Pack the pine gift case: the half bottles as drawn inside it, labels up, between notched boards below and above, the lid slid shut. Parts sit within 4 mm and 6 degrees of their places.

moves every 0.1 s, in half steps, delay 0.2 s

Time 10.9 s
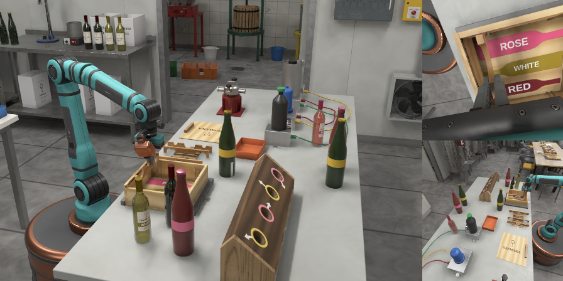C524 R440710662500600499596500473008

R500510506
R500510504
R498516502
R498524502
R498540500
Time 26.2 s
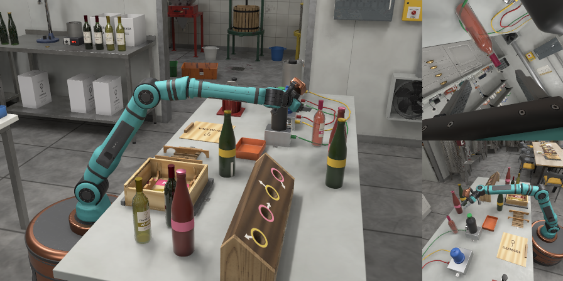C524 R618674751574527561445473579084

R566532570479506463500
R543524545485506474500
R519510521
hold
hold
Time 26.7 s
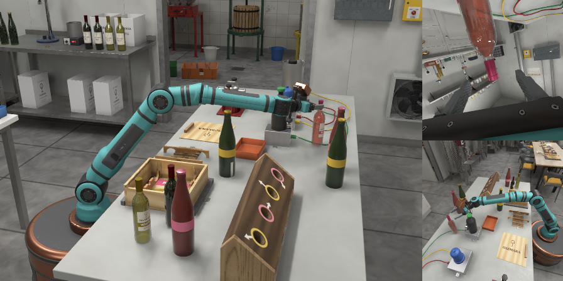C524 R632681767582514556444500583084

R498498500
hold
R500498500
R510502506
R524506513
R545512527
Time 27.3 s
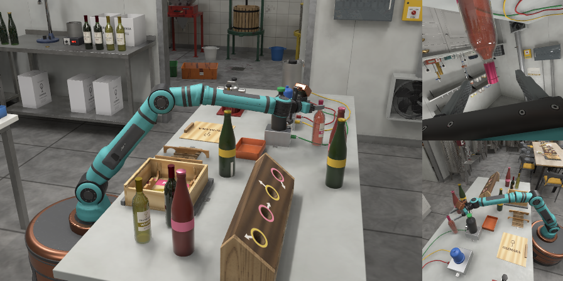C524 R632681767582514556444500583084

R555514534
R551510535
R541506527
R522498515
R508498506
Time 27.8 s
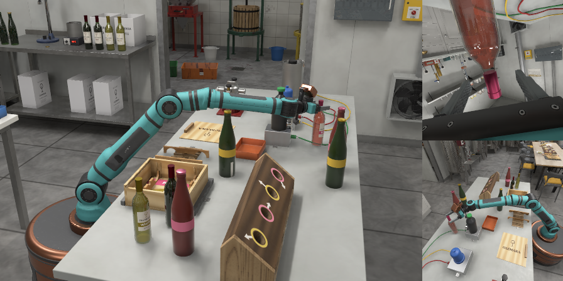C524 R643684774582514556444500583084

hold
R496496498500498498460
R498496498500498500460
R498498498500500500460
R498496498500500500460
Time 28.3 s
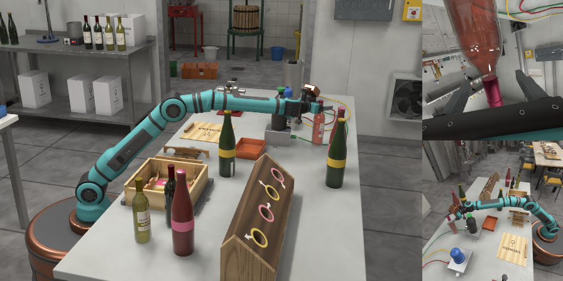C524 R645685775582514556443501582074

R496496500500500500460
R496496500500500500468
hold
hold
hold
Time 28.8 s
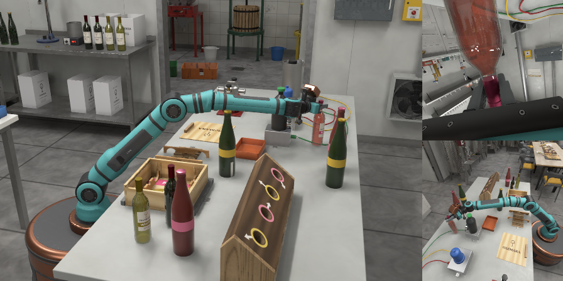C524 R645685775582514556443501582022

R498496498
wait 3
R496478498
R496456498
R494422488500502498500
R487398474500506498500
R476384441500516498500
R465382409502524498500
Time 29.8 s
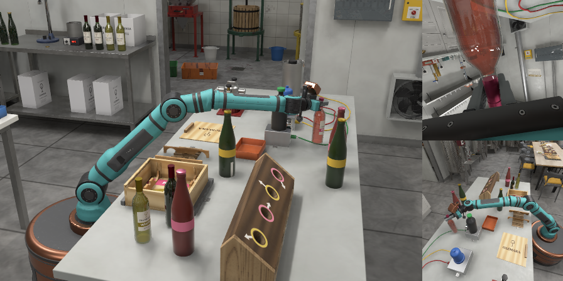C524 R645678774582514556444500583022

R451382381502532498500
R442392368502536500500
R432398366500538500500
R424402362500538500500
R414404364500538500500
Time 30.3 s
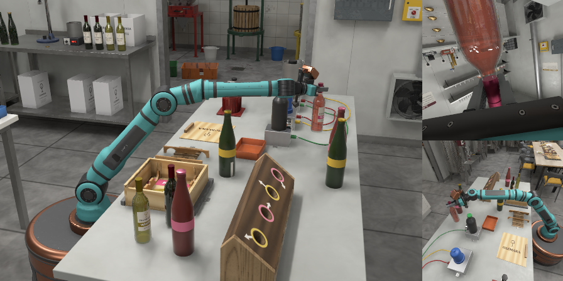C524 R636654752591514538461500592022

R408408365502538500500
R400412369502538500500
R394416371502538500500
R388420373500536498500
R382424375500536498500
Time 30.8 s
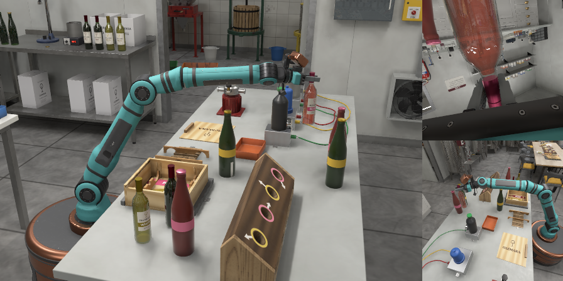C524 R617634723598514511489501599022

R378432375502536498500
R373436380502536500500
R369442382502536500500
R363446384500536500500
R359454386502536500500
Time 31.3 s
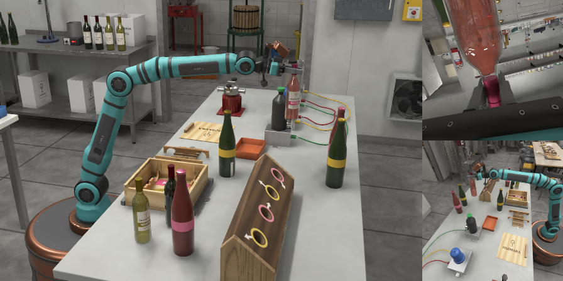C524 R591619695598514485515501599022

R357460386502538500500
R355466388502538500500
R353472388500540500500
R349478388500540500500
R347484390500542500500
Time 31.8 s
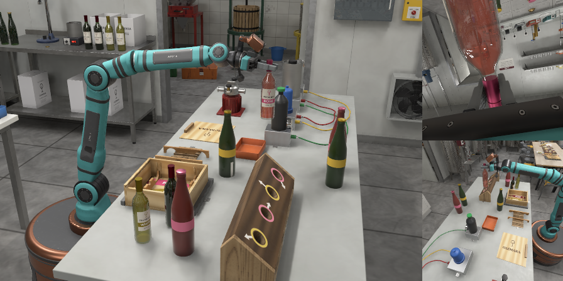C524 R561611670590514459542501591022

R347492390502544500500
R345498390502546498500
R345504392502548498500
R343508392500550500500
R343516394502552500500
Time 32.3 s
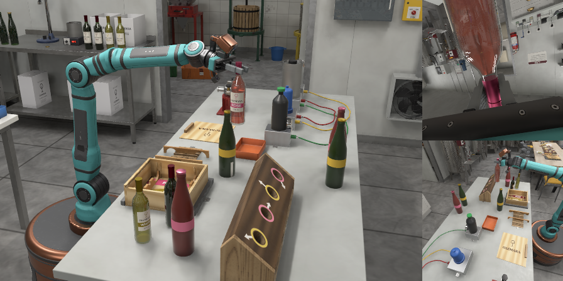C524 R527609646573513433568501574022

R343522394502554500500
R343528396502558498500
R341532398500560500500
R339540402500562500500
R337548409502562500500
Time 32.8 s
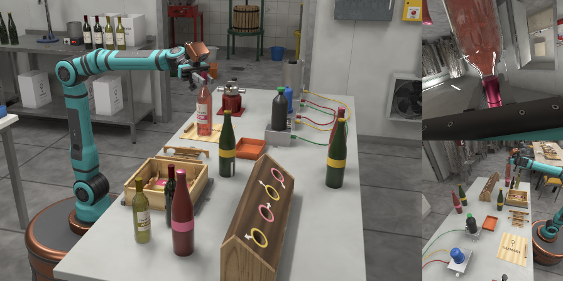C524 R493613622541513410591500542022

R338556417502562498500
R342564422502560498500
R344574426500558498500
R348582430502556500500
R352594434502554500500
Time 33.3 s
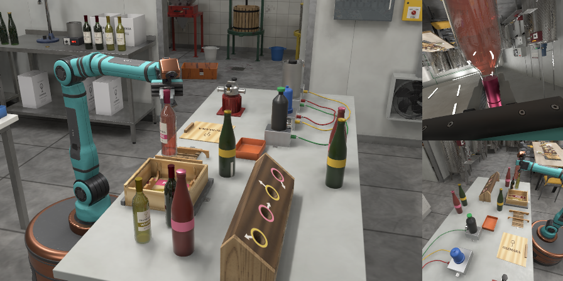C524 R458625602498513401600500498022

R358602440502552500500
R364610444500550498500
R372614448502546498500
R383614453502542500500
R393608461502536500500
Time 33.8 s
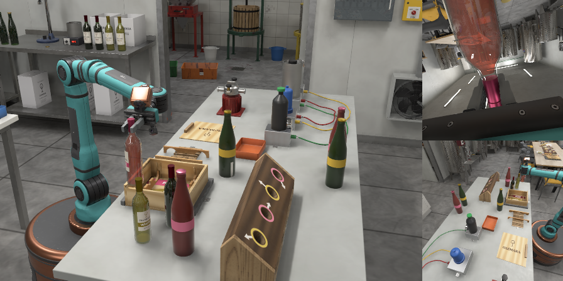C524 R427647588461513409592500461022

R417588474502528500500
R444562486502520498500
R472532495
hold
hold
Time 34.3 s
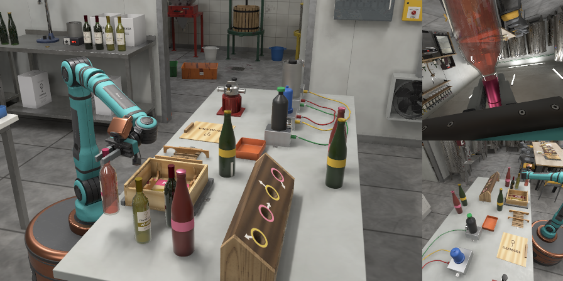C524 R408667580442513420581500441022

hold
hold
R490510500500504500500
R480526499500506500500
R470552497500510502500
R468568497500510500500
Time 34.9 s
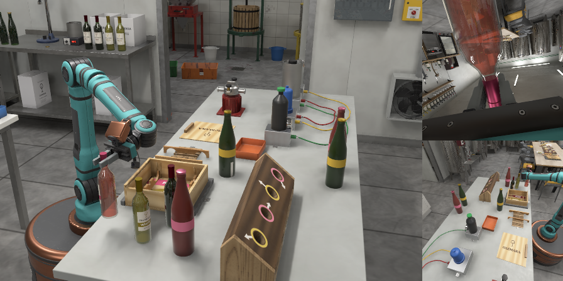C524 R406669580440514421580500439022

R476568499500508500500
R488552502
R496532504
R500520504
hold
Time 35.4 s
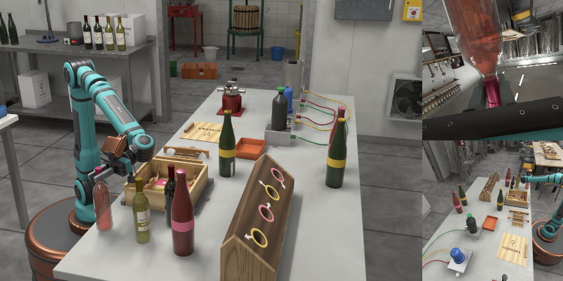C524 R402683579436513424576500435022

R500502502
hold
hold
R498496502
hold
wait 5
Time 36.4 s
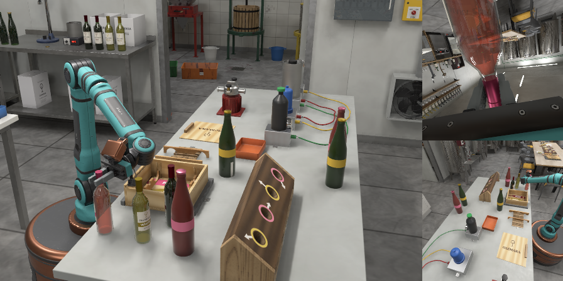C524 R402685579436514424576500435022

hold
R498496502500500500536
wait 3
R502498504
R510496514
R521492529
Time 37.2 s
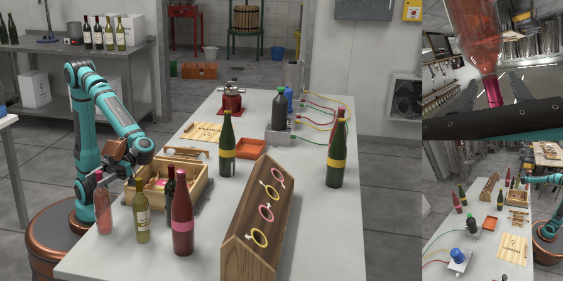C524 R402684579436514424576500435058

R539478551
R554462567504502500500
R558438570518506501500
R552420565534512501500
R542410553552514501500
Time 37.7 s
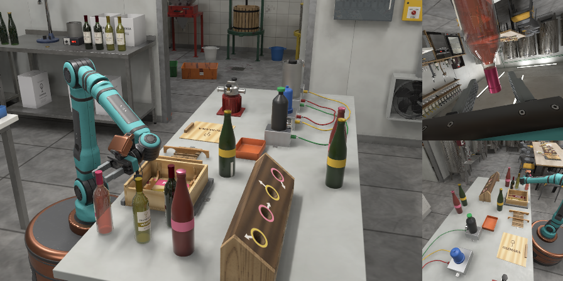C524 R409681588436515425576501435058

R535412545564510498500
R529420541570502496500
R527428541570496494526
R525438541570488492500
R523444539568482490500
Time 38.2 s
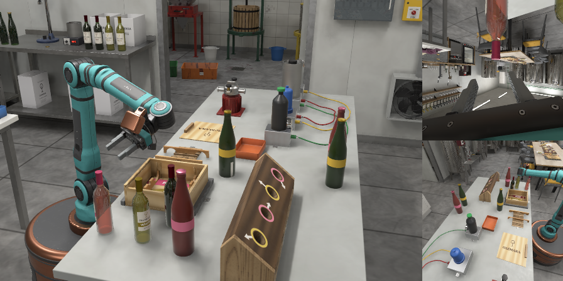C524 R418663598431544442572529437059

R521450537566476488500
R517452536564472486500
R515456534562466484500
R511458530558464482500
R507462526555460480500
